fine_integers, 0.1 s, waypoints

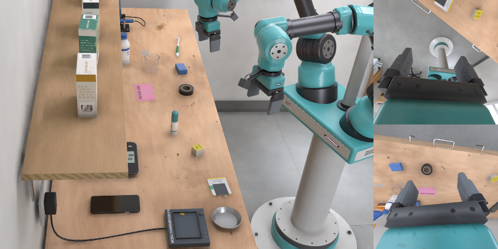R 536 -261 251, -13 4 -99, 8 100 3, 88. L 661 249 334, 0 0 -100, 0 -100 0, 94. Camera 1564 1271 1200, -43 -68 -59, -87 48 8
53584,-26121,25112,-1223,-30095,-534,8800,66057,24928,33373,-31415,3,-13,9400

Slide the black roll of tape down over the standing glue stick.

54876,-28099,20225,-2807,-28068,-1108,8800,66084,24932,33357,-31417,1,-2,9400
